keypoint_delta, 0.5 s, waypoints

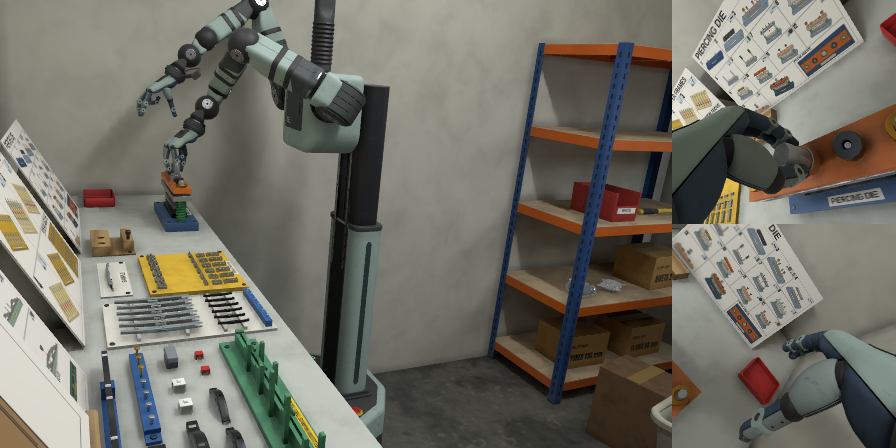R -527 172 1764, 0 100 0, -87 0 -50, 81, tips 13 -11 103, 20 89 104, 5 90 105, -9 34 55. L -443 314 1647, -1 100 0, 67 0 74, 18, tips 13 -21 104, 20 -52 106, 6 -53 106, -9 -35 47. Base. Camera 470, 2 26 97, 100 -8 0

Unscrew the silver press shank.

R500500500t500500500i500500500m500500500r500500500 L500501501511500494489500506t500503500i499498500m500498499r500501500 B500500500
